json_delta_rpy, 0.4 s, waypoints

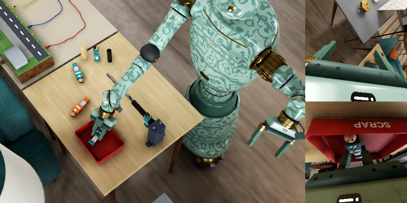R 726 -99 29, 55 15 -82, -26 96 0, 31. L 370 468 396, 63 8 -77, 56 -74 38, 110. Base. Camera 1071 581 1688, -35 -35 -87, -76 64 5

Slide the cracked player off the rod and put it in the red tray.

{"right": {"position": {"x": -0.5, "y": 0.4, "z": -2.8}, "rotation": {"roll": -0.1, "pitch": 0.0, "yaw": 0.0}, "grip": 0.00}, "left": {"position": {"x": -0.1, "y": 0.0, "z": 0.0}}, "base": {"forward": 0.0, "left": 0.1, "turn_left": 0.0}}
